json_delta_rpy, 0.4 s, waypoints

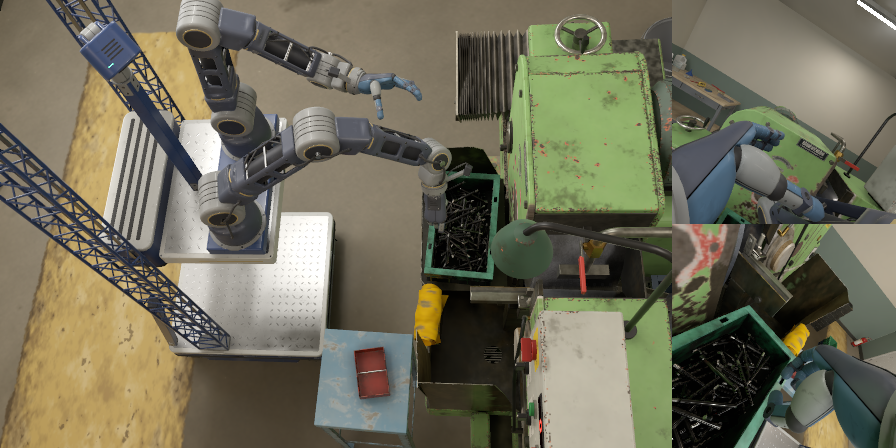R 760 -119 1050, 9 12 -99, -7 -99 -13, 11, tips 14 23 91, 15 56 91, 5 37 62, -8 34 55. L 663 27 1384, 51 -85 -8, -86 -50 -11, 81, tips 13 10 103, 18 -89 104, 3 -89 105, -11 -90 102. Camera 784 -899 2822, -16 39 -91, 99 6 -15

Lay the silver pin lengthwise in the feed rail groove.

{"right": {"position": {"x": -10.9, "y": 23.9, "z": -21.2}, "rotation": {"roll": 17.5, "pitch": 0.7, "yaw": 4.4}, "grip": 0.14, "thumb": {"thumb_x": 0.0, "thumb_y": 0.2, "thumb_z": 0.0}, "index": {"index_x": 0.1, "index_y": -0.3, "index_z": 0.0}, "middle": {"middle_x": 0.0, "middle_y": 0.2, "middle_z": -0.2}, "ring": {"ring_x": 0.0, "ring_y": 0.0, "ring_z": 0.1}}, "left": {"position": {"x": 0.0, "y": 0.1, "z": -0.3}}}
